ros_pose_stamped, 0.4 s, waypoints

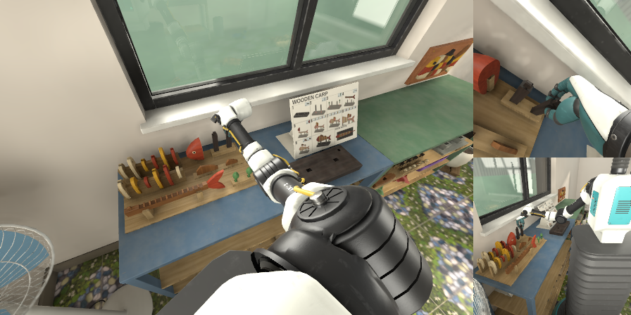R 580 -497 128, 0 1 -100, 94 -34 0, 12, tips 15 33 124, 23 60 125, 7 60 125, -9 40 60, -20 39 54. Base. Head -43 49. Camera 50 -59 740, 48 -44 -76, -68 -73 0
pose: {position: {x: 0.5795, y: -0.4972, z: 0.1285}, orientation: {x: -0.817, y: -0.576, z: -0.003, w: 0.003}}
gripper: {position: 0.0117}
thumb: {thumb_x: 0.0149, thumb_y: 0.0335, thumb_z: 0.1244}
index: {index_x: 0.0234, index_y: 0.0601, index_z: 0.1253}
middle: {middle_x: 0.0067, middle_y: 0.0603, middle_z: 0.1254}
ring: {ring_x: -0.0093, ring_y: 0.0396, ring_z: 0.0601}
little: {little_x: -0.0203, little_y: 0.0388, little_z: 0.0544}
base: {forward: 0.0000, left: 0.0000, turn_left: 0.000}
head: {pan: -0.750, tilt: 0.855}

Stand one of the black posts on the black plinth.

pose: {position: {x: 0.5693, y: -0.4955, z: 0.1701}, orientation: {x: -0.817, y: -0.576, z: -0.003, w: 0.002}}
gripper: {position: 0.0000}
thumb: {thumb_x: 0.0162, thumb_y: 0.0442, thumb_z: 0.1216}
index: {index_x: 0.0226, index_y: 0.0556, index_z: 0.1244}
middle: {middle_x: 0.0063, middle_y: 0.0554, middle_z: 0.1235}
ring: {ring_x: -0.0095, ring_y: 0.0400, ring_z: 0.0603}
little: {little_x: -0.0198, little_y: 0.0386, little_z: 0.0544}
base: {forward: 0.0001, left: 0.0001, turn_left: 0.001}
